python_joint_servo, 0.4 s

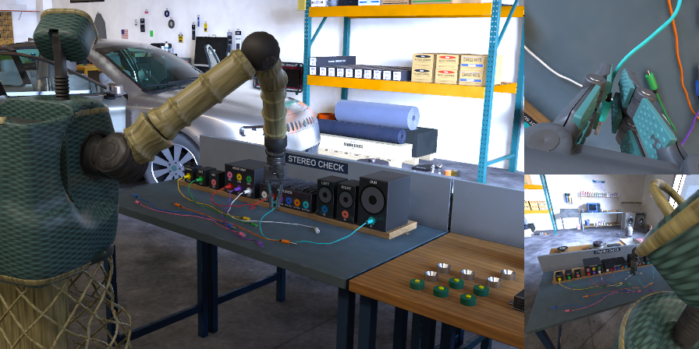R joints 147 40 5 114 -56 -45 0, 646 -416 96, 0 0 -100, -46 89 0, 12. Torso joints 668. Camera -1292 -1556 711, 83 51 -22, 53 -85 1
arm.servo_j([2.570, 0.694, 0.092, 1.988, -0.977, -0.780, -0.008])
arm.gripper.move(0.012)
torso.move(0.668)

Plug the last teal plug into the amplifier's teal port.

arm.servo_j([2.568, 0.674, 0.051, 1.911, -0.891, -0.794, 0.177])
arm.gripper.move(0.007)
